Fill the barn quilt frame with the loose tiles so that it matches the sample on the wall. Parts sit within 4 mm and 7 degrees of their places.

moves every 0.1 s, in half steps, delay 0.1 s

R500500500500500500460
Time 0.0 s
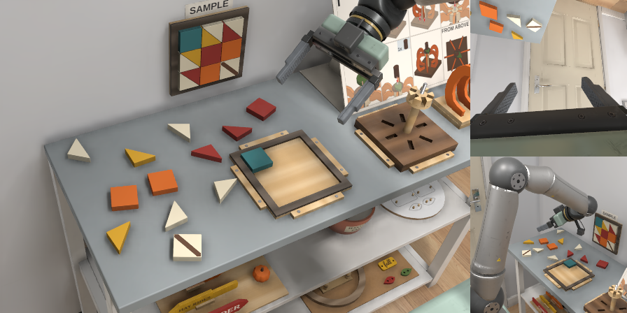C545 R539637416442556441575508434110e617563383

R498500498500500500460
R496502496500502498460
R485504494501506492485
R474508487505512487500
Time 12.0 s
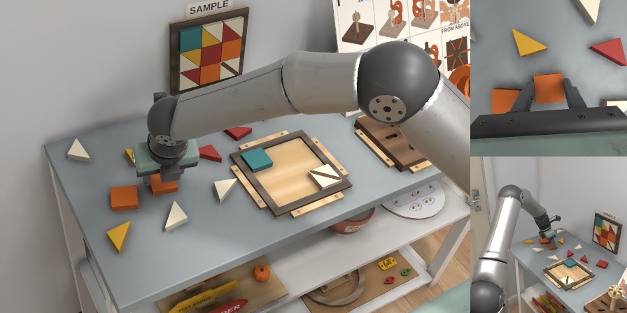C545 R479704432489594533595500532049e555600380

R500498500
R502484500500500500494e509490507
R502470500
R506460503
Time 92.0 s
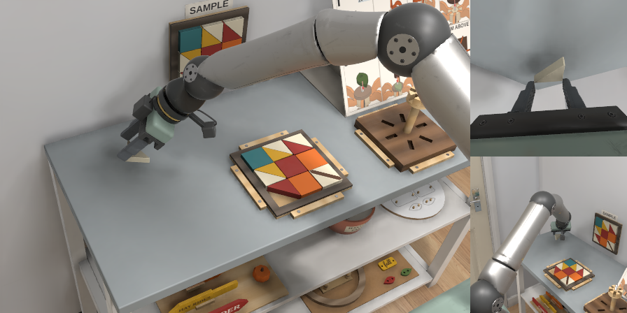C545 R465695441435576497506501400047e572600412

R597502471498480498500
R598502473498480500500
R598502473498480500500
R598502473500480498500
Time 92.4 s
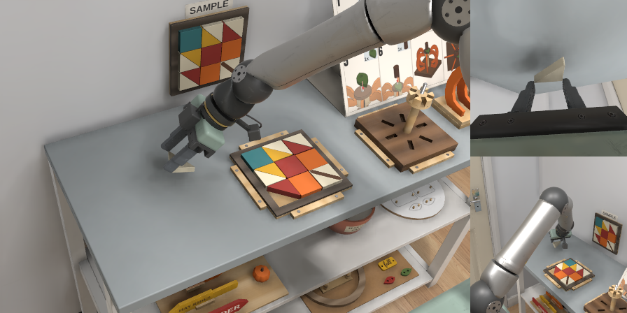C545 R484694435436576489519501402047e586594418

R598504473500480498500
R598504475498480500500e581486523
R598502475498482500500e581488521
R598504473498482498500e576488512
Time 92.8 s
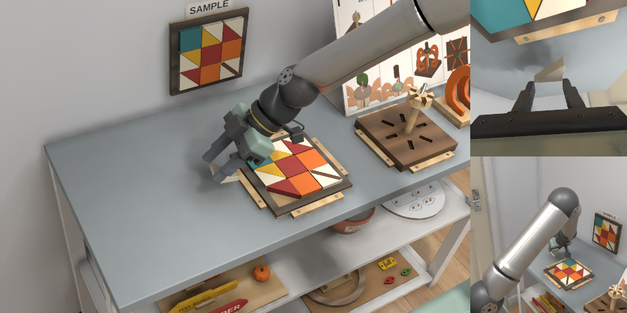C545 R505695430439576480533501406047e603589422

R596504474498480498500e569488507
R592506476498482500500e565490503
R576506480498486500500e553492502
R559508484498488498500
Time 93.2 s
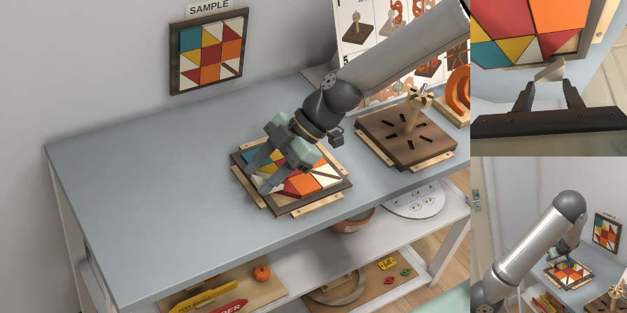C545 R526696424442576472545501411047e619586424

R535506492498492498500
R518504496
R506502499500498500500
hold
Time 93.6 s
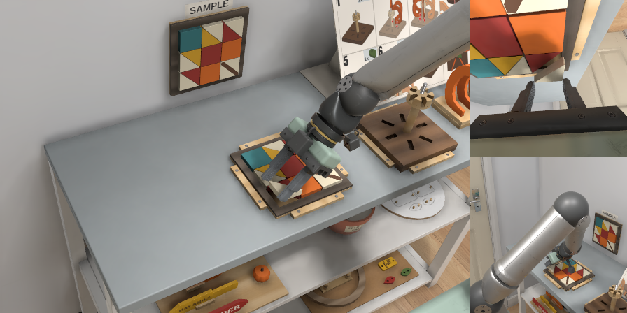C545 R533697422444577468549500413047e625585424

hold
hold
R500502500
R500506498498500502500
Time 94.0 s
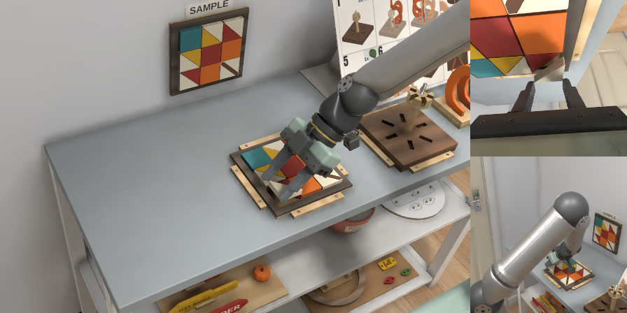C545 R533697422444577468550501413047e625585424

R500508498
R500510500
R500510502
R498508504
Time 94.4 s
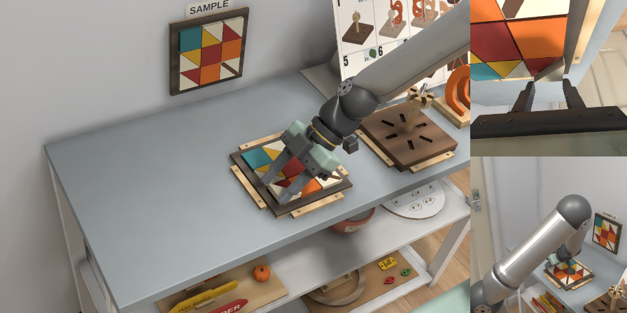C545 R533699422443576468550500413047e625587426

R498508504
R498508502
hold
R500502498
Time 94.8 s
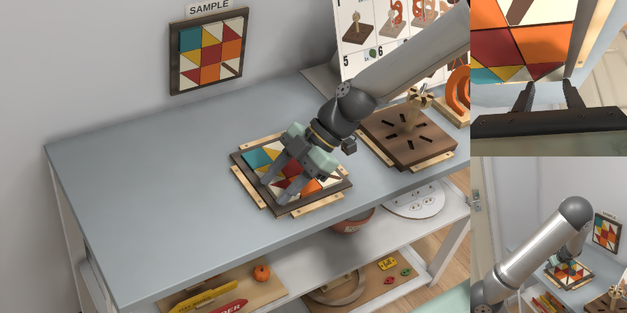C545 R532700423443576468550500413047e625588428

R500500498500500500510
R500500498500500500506
hold
hold
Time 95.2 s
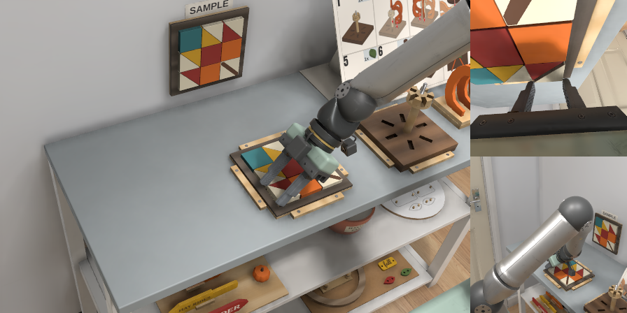C545 R532700422443576468550500413047e625589428

hold
hold
hold
hold
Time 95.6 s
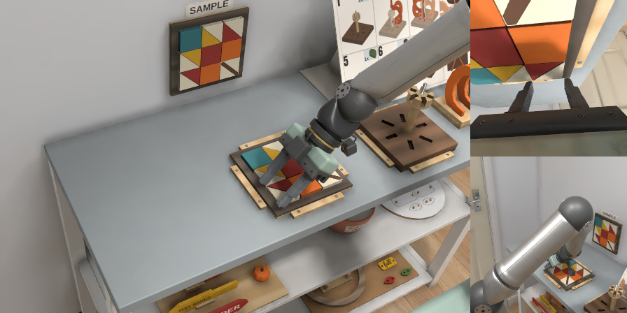C545 R532700422443576468550500413053e625589428

hold
hold
R500486500
R500470500
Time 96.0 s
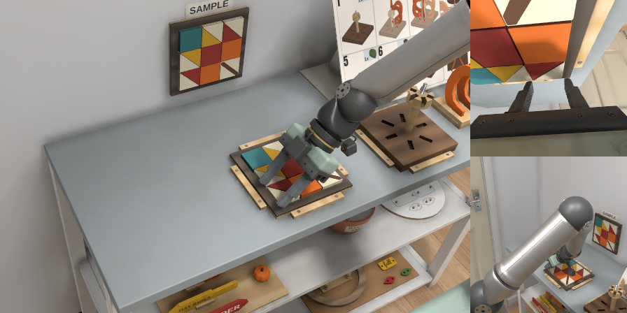C545 R532700422443576468550500413053e625589428

R506456499504500500500
R514446500508502499538
R534442500519506494500
R552442500531508489500
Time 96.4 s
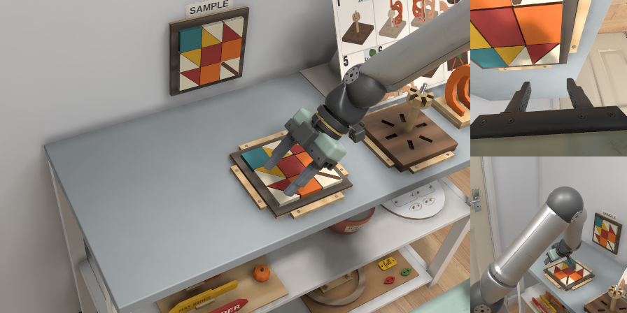C545 R535690422444578472549504413076e626581420

R568446497538508484500
R578450500542510477500
R580456499539510472500
R578460500535508466500
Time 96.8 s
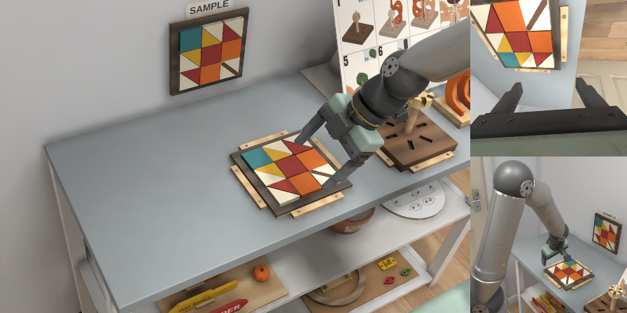C545 R552677422457590504544525414091e626561377

R568470501527506467500
R554480500521506472500
R534490502512504481500
R518494500505502489500
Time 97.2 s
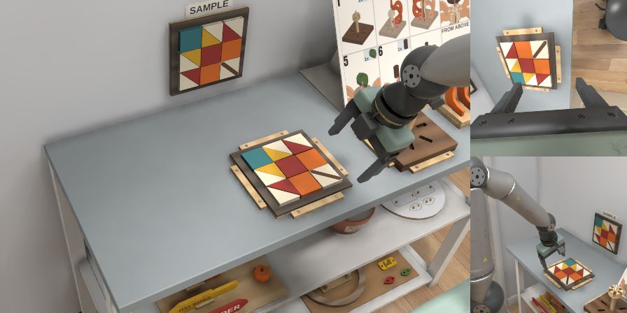C545 R564672422475595520546530417091e624559358

hold
hold
hold
hold
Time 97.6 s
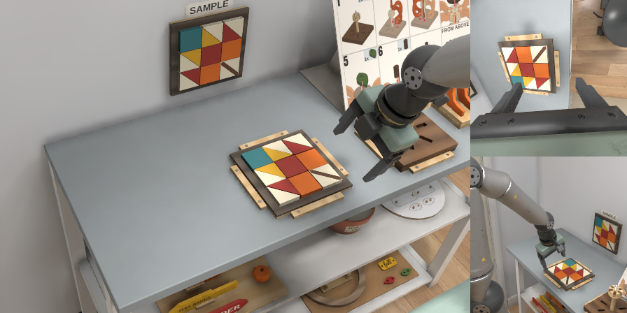C545 R565672422478595521547530417091e623559356

hold
hold
hold
hold
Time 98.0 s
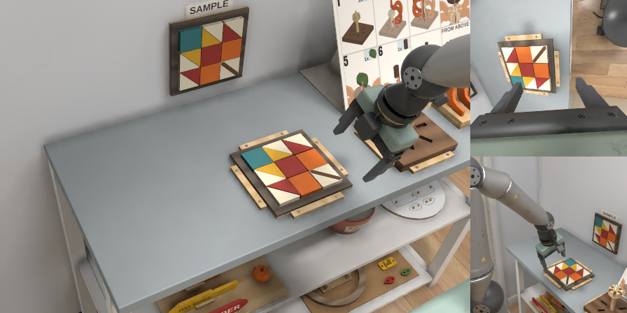C545 R565672422478595521547530417091e623559356

hold
hold
hold
hold
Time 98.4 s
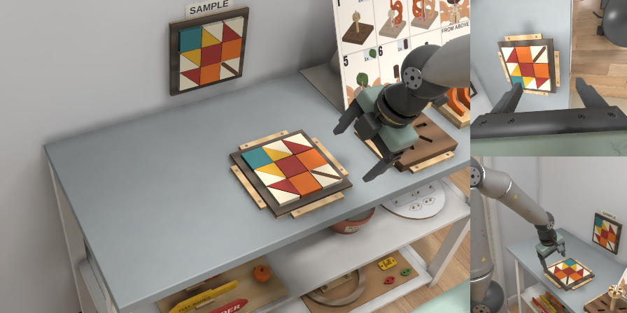C545 R565672422478595521547530417091e623559356

hold
hold
hold
hold
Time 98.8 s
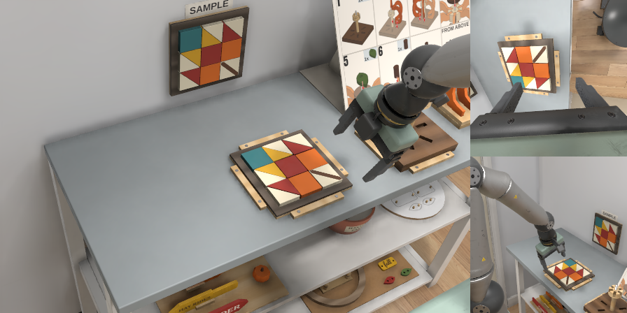C545 R565672422478595521547530417091e623559356

done
